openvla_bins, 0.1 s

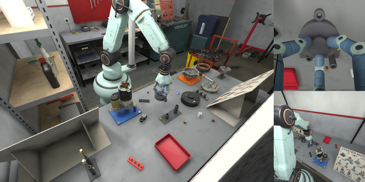R 161 9 804, 1 76 65, 100 -5 5, 29, tips 0 -23 146, 19 12 146, -18 11 146. Base. Camera 658, -1 -76 -65

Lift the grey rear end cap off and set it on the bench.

129 138 137 128 128 128 26 128 128 128 128 128 128 128 128 128 128 128 128
